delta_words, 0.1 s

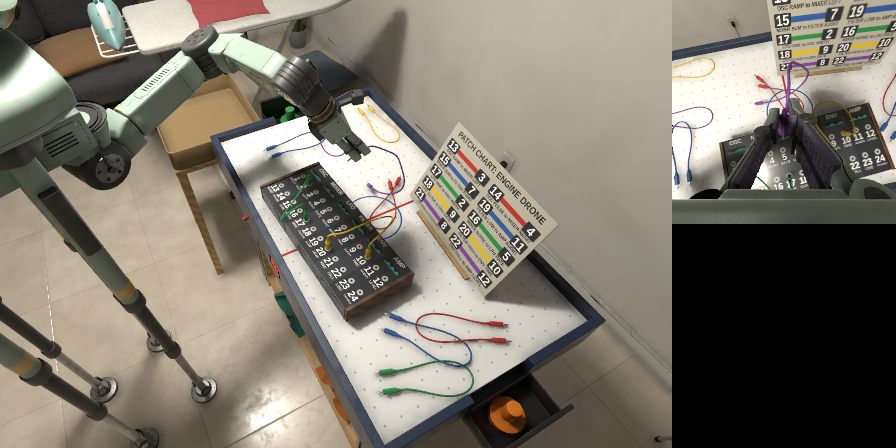R 54 651 744, 52 83 18, 28 3 -96, 11. Base. Camera 1660, 0 78 63, 100 0 0

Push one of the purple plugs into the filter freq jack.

R right 4 down 38 near 57 tipaway 1 ccw 1 tipright 5 close 3 B500500500
